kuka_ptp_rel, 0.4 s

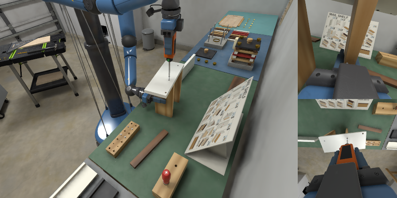R joints -48 72 35 0 -106 0, 529 285 1246, 0 1 -100, 74 -67 0, 46. L joints -20 0 58 -104 -68 125, 512 269 933, 72 69 0, 69 -72 0, 22. Torso joints 831. Base. Camera 1080 3 1557, -68 21 -70, 35 93 -7

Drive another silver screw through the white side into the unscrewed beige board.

R: PTP_REL {A1 0.00, A2 -0.52, A3 0.20, A4 0.01, A5 0.32, A6 0.00}
R: GRIP(36.7)
L: PTP_REL {A1 0.00, A2 0.04, A3 -0.08, A4 -0.01, A5 -0.01, A6 0.03}
L: GRIP(0.0)
